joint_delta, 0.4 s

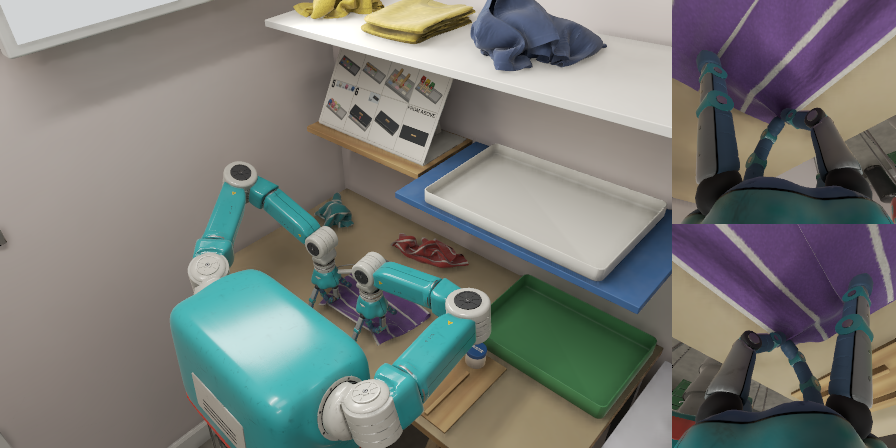R joints 95 21 -79 99 -91 84 7, 367 31 34, 0 0 -100, 0 -100 0, 0, tips 0 -6 121, 83 0 119, 0 4 120, -85 0 117. L joints 101 65 -100 129 -88 66 -7, 363 208 29, 0 0 -100, 1 -100 0, 0, tips 0 5 121, 82 0 119, 0 -8 121, -76 0 122. Torso joints 304. Base. Camera -340 -722 1153, 51 62 -59, 73 -68 -8

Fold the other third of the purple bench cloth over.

R502501502499503502498500t500513492i502500498m500484489r499500500 L506505506496513507490500t500487491i504500497m500520487r501500501
